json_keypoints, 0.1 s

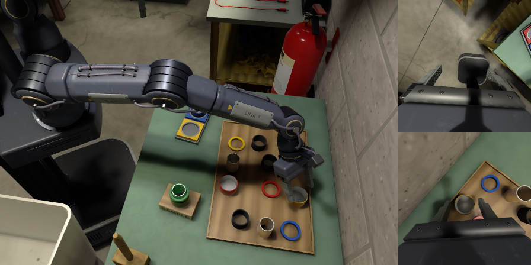R 592 -648 67, 9 -49 -87, -98 -17 0, 66. L 416 158 243, 0 0 -100, 0 -100 0, 110. Base. Camera 168 -881 870, 25 54 -80, 90 -43 -1
{"right": {"points": [581.6, -588.7, 171.2, 634.3, -640.3, 67.2, 549.5, -655.2, 67.2]}, "left": {"points": [416.6, 157.7, 362.8, 416.4, 92.8, 242.8, 416.4, 222.8, 242.9]}, "base": [0.0, 0.0, 0.000]}

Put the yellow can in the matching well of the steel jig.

{"right": {"points": [581.8, -587.5, 171.5, 634.5, -639.0, 67.4, 549.7, -653.9, 67.5]}, "left": {"points": [416.5, 157.7, 362.8, 416.5, 92.7, 242.8, 416.5, 222.7, 242.8]}, "base": [0.1, -0.1, 0.000]}
